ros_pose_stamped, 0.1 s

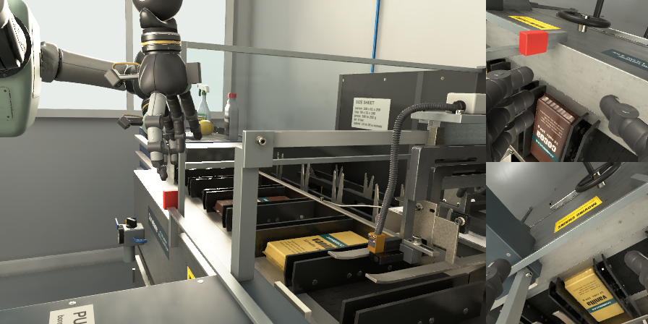R 348 -429 199, 8 -4 -100, 50 87 1, 105, tips 0 -62 145, 23 103 129, 0 61 146, -23 103 129. L 407 -156 117, 8 -61 -79, -11 78 -62, 60, tips 0 40 145, 23 -38 147, 0 -38 147, -23 -38 146. Camera 209 -1025 292, 40 90 -18, 91 -40 4
right_pose: {position: {x: 0.3482, y: -0.4286, z: 0.1988}, orientation: {x: 0.258, y: 0.965, z: -0.009, w: 0.043}}
right_gripper: {position: 0.1050}
right_thumb: {thumb_x: 0.0000, thumb_y: -0.0619, thumb_z: 0.1451}
right_index: {index_x: 0.0230, index_y: 0.1026, index_z: 0.1292}
right_middle: {middle_x: 0.0000, middle_y: 0.0608, middle_z: 0.1464}
right_ring: {ring_x: -0.0230, ring_y: 0.1026, ring_z: 0.1292}
left_pose: {position: {x: 0.4073, y: -0.1558, z: 0.1170}, orientation: {x: -0.067, y: 0.943, z: -0.325, w: 0.021}}
left_gripper: {position: 0.0601}
left_thumb: {thumb_x: 0.0000, thumb_y: 0.0399, thumb_z: 0.1452}
left_index: {index_x: 0.0230, index_y: -0.0381, index_z: 0.1468}
left_middle: {middle_x: 0.0000, middle_y: -0.0379, middle_z: 0.1469}
left_ring: {ring_x: -0.0230, ring_y: -0.0382, ring_z: 0.1464}

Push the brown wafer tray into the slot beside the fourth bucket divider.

finished: true
